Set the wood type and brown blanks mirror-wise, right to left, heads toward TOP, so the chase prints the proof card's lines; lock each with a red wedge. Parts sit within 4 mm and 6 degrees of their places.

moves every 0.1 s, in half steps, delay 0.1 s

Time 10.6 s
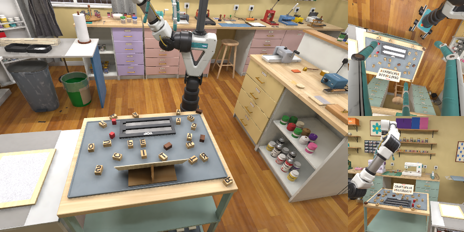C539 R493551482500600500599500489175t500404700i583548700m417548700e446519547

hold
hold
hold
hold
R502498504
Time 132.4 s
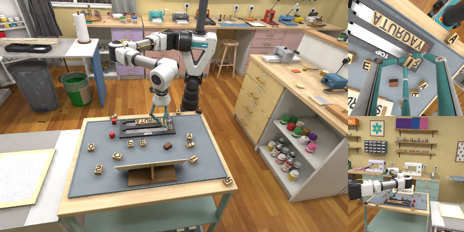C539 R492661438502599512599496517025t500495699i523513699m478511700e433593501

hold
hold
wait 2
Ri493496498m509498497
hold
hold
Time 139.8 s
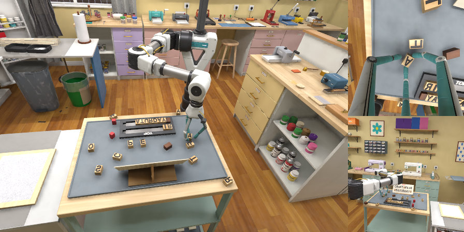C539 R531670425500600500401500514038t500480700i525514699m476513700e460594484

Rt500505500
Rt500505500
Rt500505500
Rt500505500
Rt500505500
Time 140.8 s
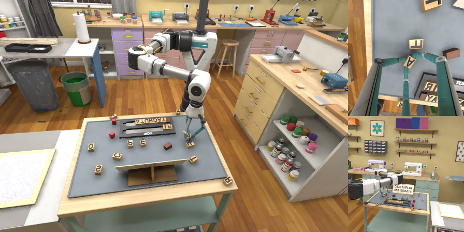C539 R531670425500600500401500514027t500495700i524514699m477513700e460594484

hold
R501494502
R497474504
R491452504498494501500
R479444508498466501500e480472509
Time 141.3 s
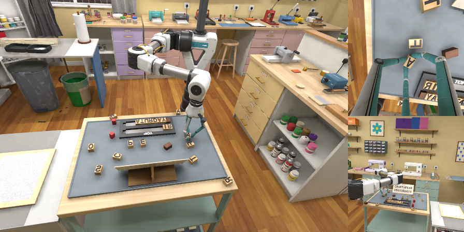C539 R530667425500600500401500514024t500496699i523513699m478512699e459592484

R468448513498434501500e467474518
R459462515496408502500e458482522
R455472517496396502500
R455482517496390500500
R456488514497388499500
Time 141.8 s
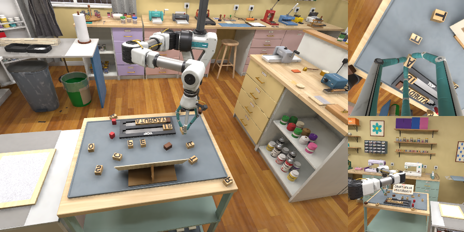C539 R521659427500600497413499450024t500496699i523513699m478512699e450589489

R458494513497388499500
R459496513497388499500e457508527
R462498514498386496500e461508525
R462498514498386496500e465508523
R462498514498386496500e468512522
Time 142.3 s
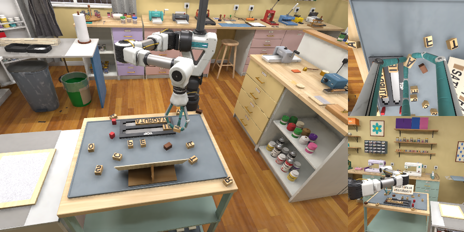C539 R512658430505600497482498402024t500496699i523513699m478512699e441591494

R461498512498388496500e472512520
R461498512501388497500e477510517
R461498512501388497500e484510512
R460498510501386497500e485510511
R459498511503386496500e487510510
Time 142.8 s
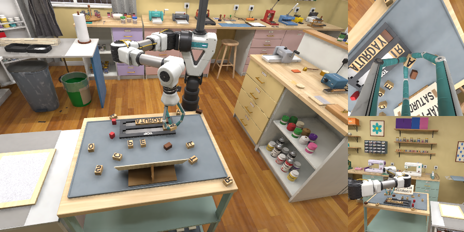C539 R502658432508600503563497423024t500496699i523513699m478512699e435593498

R459498513503386496500i492498498e492508506
R456498514504388498500e489506510
R454500515504392498500e489506510
R451504514504402498500e489508510
R456512514504426500500
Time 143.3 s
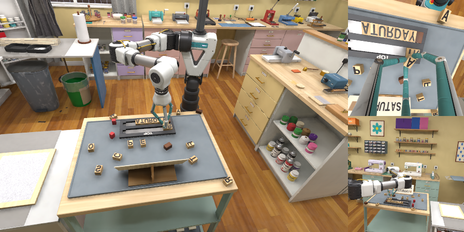C539 R492659435504599511600496495024t500496699i523513699m478512699e433594500

R462516514503452501500
R474512510
hold
R499500503498498501500
Ri493496498m509497498
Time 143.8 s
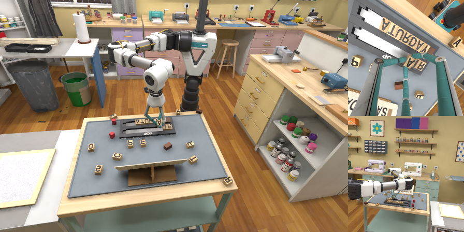C539 R486661437502599513599496516024t500496699i523513699m478512699e431595502

hold
R503498501500500500500
hold
hold
hold
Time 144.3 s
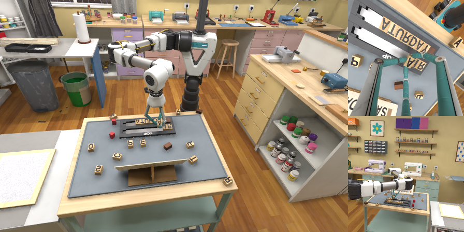C539 R486662437502599513599496517024t500496699i523513699m478512699e431595502

hold
R504508503499500498500
R504520503
R504524503
R505522502
R506512499
R508506498497500499500
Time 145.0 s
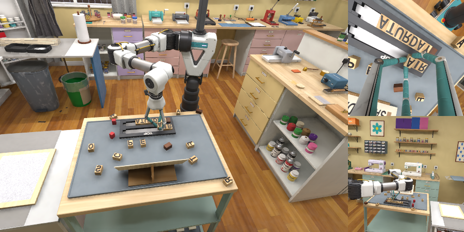C539 R486666437502599513598495517024t500496699i523513699m478512699e431598502

R508506503490500498500
R509508509483500497500
R506510513481500498500
R505506511483500497500
R503504507
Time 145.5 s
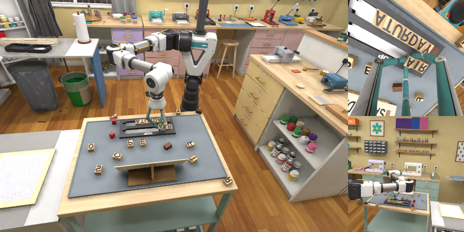C539 R488668437504600503598496517024t500496699i523513699m478512699e426600507

hold
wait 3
Rt500502499i494498499m506498498
R504496503t500501500i498499500m502499500
Rt500499500i501500500m499500500
R504494503t500499500i501501500m499501500
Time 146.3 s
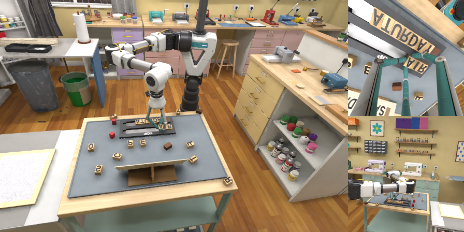C539 R488669437505600501598495517026t500495699i524513699m477512700e426600507

R504490503t500498500i502501500m499501500
R501486502t500498500i502502500m499502500
R501478502t500493500i505503500m496503500
R504472500t500482500i509506500m491506500
R514464493t500475500i513508500m487508500
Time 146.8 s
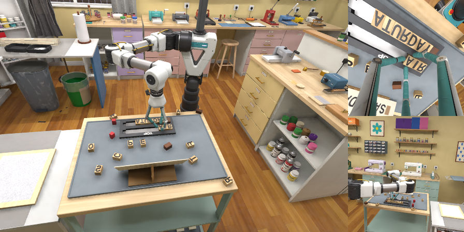C539 R488666438505600501598495517041t500486699i529516699m472516700e426599507

R530464484498504501500t500478500i511507500e522480476
R552470471499520503500i506503500m495503500e537480462
R570480460499542503500i501500500m500500499
R579488456501566502500i498499500m502499500
R580494453501582502500i496498500m503498500
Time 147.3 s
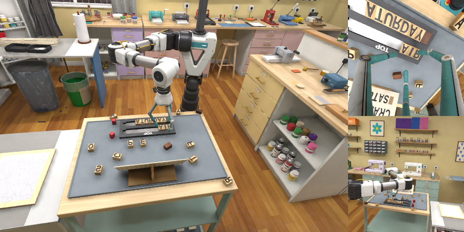C539 R499660431504600500600496496069t500464699i539522699m464521699e435595499

R576496455502592504500i496498500m504498500
R575496458500596504500i496498500m504498500e572492450
R573498459500596504500i496498500e573492454
R575498458499594503500i496498500e575494458
R574502456501588502500e580498460
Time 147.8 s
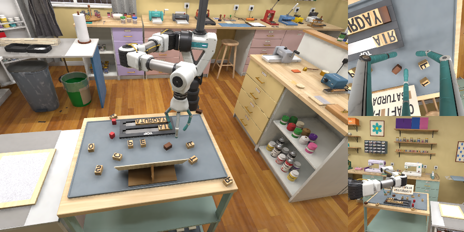C539 R515660421500600499572499431061t500464699i533519699m468518699e452594488

R572506457500576500500
R561514465500554500500
R548522475500532500500
R527518487
R513508494
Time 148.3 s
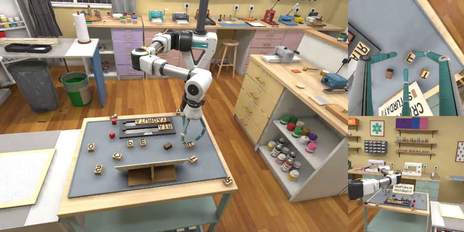C539 R527664413500600501540501408060t500464699i531518700m468518699e466595481

hold
hold
R502498504
R502502504t500502500i498499500m502499500
R503518501500498500500t500504500i496497500m504498500
R502534499500494500500t500504500i496497500m504498500
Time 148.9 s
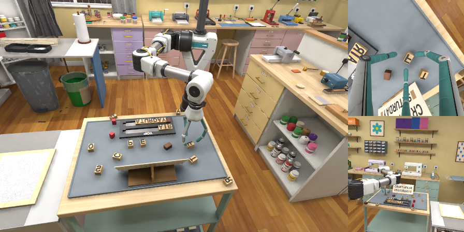C539 R528664413500600500540500408058t500465699i531518700m469518699e466596481

R504534498t500504500i496497500m504497500
R502522499t500504500i495498500m504497500
Rt500504500i495498500m504497500
Rt500504500i495498500m504498500
Rt500504500i496497500m504498500
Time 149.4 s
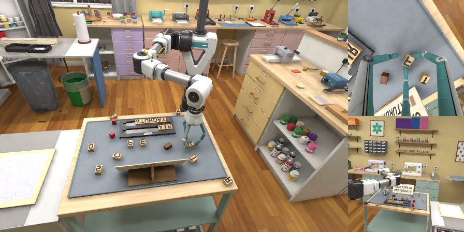C539 R528670413500600500543500410043t500471699i524514700m475514699e466599481

Rt500504500i500499500m505498500
Rt500504500m500501500
Rt500504501i500501500m500501500
Rt500504501
Rt500505500
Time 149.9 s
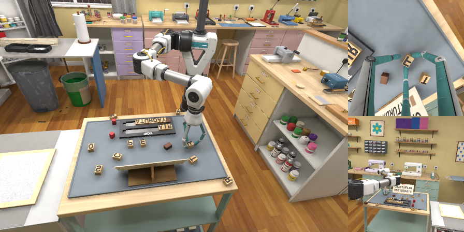C539 R528670413500600500543500410038t500478700i524513700m476514700e466599481

Rt500506500
Rt500506500
Rt500506500
Rt500506500
Rt500506500
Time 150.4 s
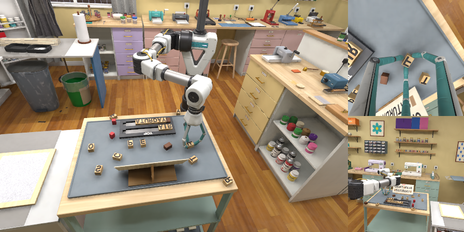C539 R528670413500600500543500410032t500487700i524513700m476514700e466599481

Rt500506500
Rt500503499i496498499m504498499
Rt500505497i491495497m509495497
Rm508495498
Rt500505498m508496498
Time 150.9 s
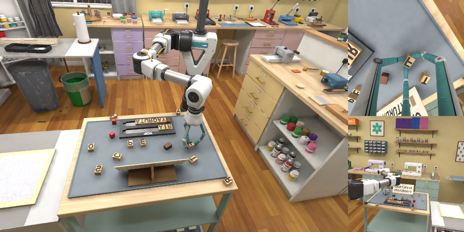C539 R528670413500600500543500410026t500493699i523512699m477513699e466599481

Rt500504499
R502494504
R498476505
R490454507500496500500
R467438518499480498500e462470514
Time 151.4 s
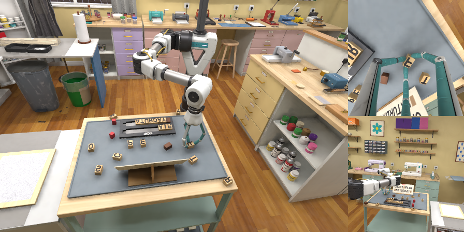C539 R527668413500600500543500410026t500493699i522512699m477512699e465597482

R444436531500458496500e437470526
R419452543502436495500e416482538
R408472548504420494500e412498544
R404490550506410493500e419506543
R406496549507406492500e426508544
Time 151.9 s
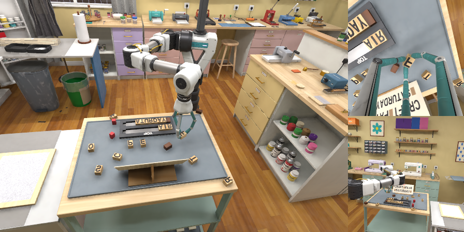C539 R512658420503600502575499434026t500493699i522512699m477513699e448594490

R408498548508406494500
R408498548509408496500
R408500548507414497500
R410502547508426498500
R425510542506448499500
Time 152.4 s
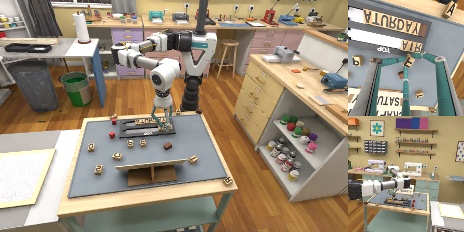C539 R491658431504599510600496498026t500493699i522512699m477513699e434596500

R444518531504470500500
R469514519503486501500
hold
hold
R503498501
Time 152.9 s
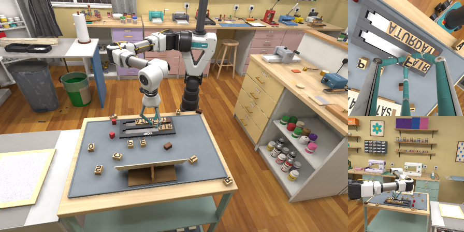C539 R481661436502599513598496517026t500493699i522512699m477513699e429597504

hold
R501498502
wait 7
R503498501
hold
hold
R504510503498500501500e497500504
R505522502
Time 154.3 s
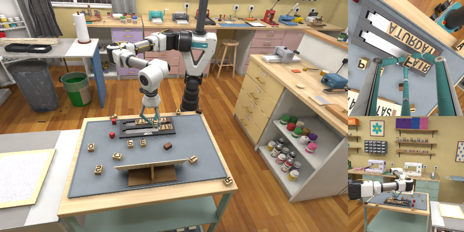C539 R481661436502599513598496517026t500493699i522512699m477513699e429597504

R506526504t500503500m509496498
R507522501497500499500
R509514500
R509506500
R508506503491500500500
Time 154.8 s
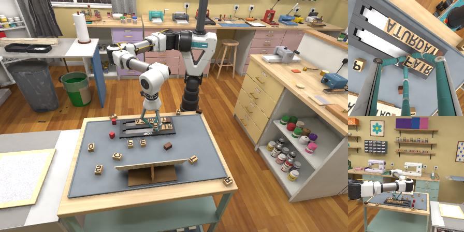C539 R482667436502599512599496517026t500493700i523512699m478512699e429599504

R508508507484500499500
R505510511480500496500
R505508511483500497500
hold
hold
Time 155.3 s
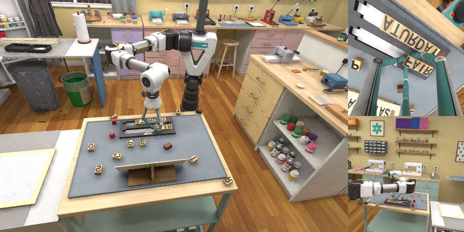C539 R483669436503600501598496517026t500493700i523512699m478512699e424601509

hold
Ri494498499m505497499
R504496503t500501500i498499500m502499500
Rt500499500i501500500m499500500
R503494501t500499500i501501500m499501500
R501490502t500498500i502501500m499501500
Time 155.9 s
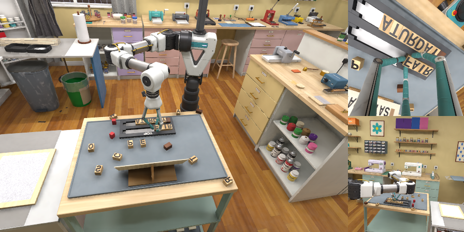C539 R483669437504600500598496517028t500491700i524512699m477512700e424601509

R501486502t500497500i502502500m498502500
R502478504t500493500i505503500m495503500
R504472505t500483500i509506500m491506500
R516466510t500477500i512509500m488508500
R530464521500498500500t500481499i510507500m490506500
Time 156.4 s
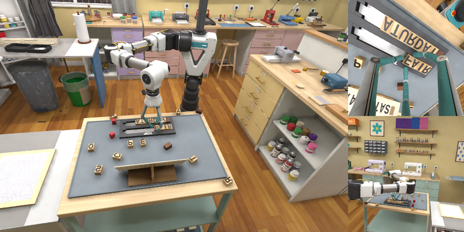C539 R483665437504600500598496517049t500478700i531517699m470517700e424599509

R558470539498488501500i505504500m495503500
R584478555498478501500i499500500m501500500e510488489
R604488570501464502500i497499500m503499500
R614492577501454502500i496498500m504498500
R617498579501444502500i496498500m504498500
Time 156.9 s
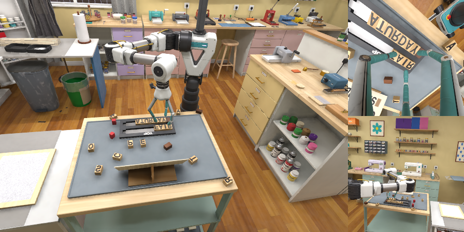C539 R498660447503600500595497532067t500464699i536521699m465521700e428597505

R617498579501438502500i496498500m503498500
R617498579501436502500i497498500
R617498578501436502500m501499500e556496454
R617498579500438500500e565494451
R617498579498442501500
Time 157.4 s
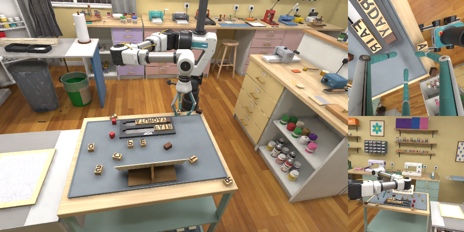C539 R524660465501600501570499572061t500464699i532519699m468518700e440596495

R612504577498450501500
R601512569500458500500
R579524553500472500500
R553532537500484500500
R527524520
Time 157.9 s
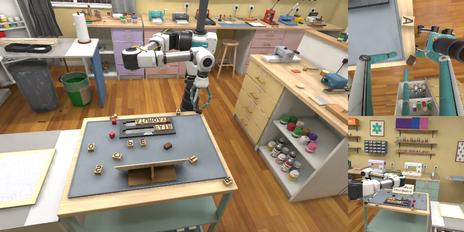C539 R545663479500600500542501591061t500464699i532518699m468518700e456598486

hold
hold
hold
hold
hold
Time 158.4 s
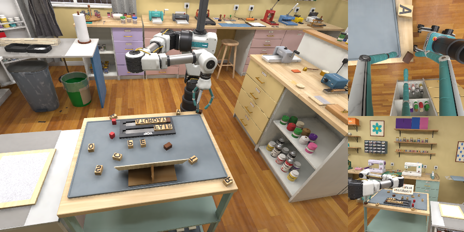C539 R547665481500600500541500591061t500464699i532518699m468518700e456599485

hold
R504518503500502500500t500504500i496497500m505497500
R504536503500504500500
R504538503t500504500i496498500m505497500
R504524503t500504500i495498500m505497500
Rt500504500i495498500m505497500
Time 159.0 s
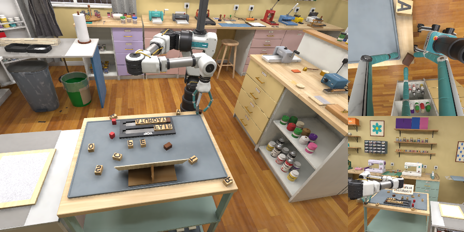C539 R548671481500600500542500591049t500468699i527516700m474515700e457603485

Rt500504500i496497500m505497500
Rt500499500i496497500m505497500
Rt500500501i499500500m501500500
Rt500504499i494498498m506497498
R503500501t500506499i493497498m508497498
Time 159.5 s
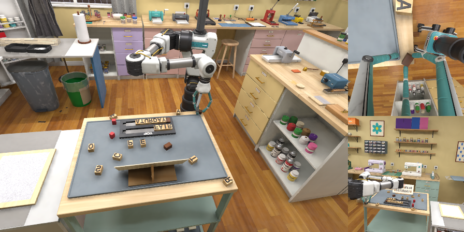C539 R548671481500600500542500591042t500470700i524513700m478512700e457603485

Rt500507498i492496498m509496497
Rt500506499m508498498
Rt500505499i491498498
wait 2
Rm508500498
Ri491499498
